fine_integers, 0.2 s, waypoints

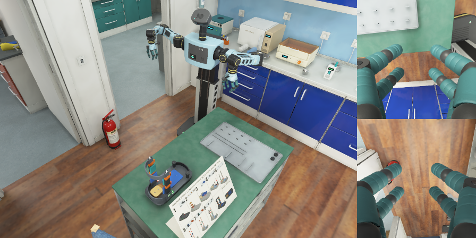R 251 -400 294, 0 0 -100, 26 97 0, 37, tips 19 -27 132, 19 27 131, -19 27 131, -19 -27 131. L 382 442 355, 0 0 -100, -25 -97 0, 35, tips 19 26 131, 19 -26 131, -19 -26 131, -19 26 131. Base. Camera 1711 969 1314, -60 -44 -67, -59 81 -1
25123,-39952,29404,4070,31120,5,3702,1857,-2659,13153,1857,2663,13088,-1857,2668,13124,-1857,-2675,13126,38239,44198,35530,-31154,3997,3,3523,1853,2555,13076,1857,-2588,13115,-1857,-2577,13100,-1857,2601,13087,0,0,0

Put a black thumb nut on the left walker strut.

25160,-39977,29388,4072,31138,22,3717,1854,-2663,13150,1857,2671,13083,-1857,2678,13119,-1857,-2683,13120,38277,44174,35529,-31152,3996,22,3523,1853,2624,13071,1857,-2595,13109,-1857,-2581,13095,-1857,2604,13082,-3342,948,-136
